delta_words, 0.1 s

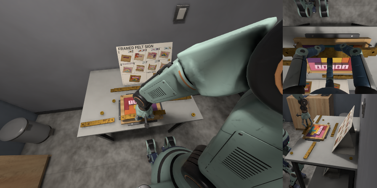R 14 574 199, 0 100 1, -93 0 38, 35, tips 0 -24 146, 20 10 146, -26 14 147. Base. Camera 656, 0 85 53, 100 0 0

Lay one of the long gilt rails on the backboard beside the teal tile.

R left 7 down 12 near 9 tipnear 1 close 15t500504499i494501499m510494496 B500500500
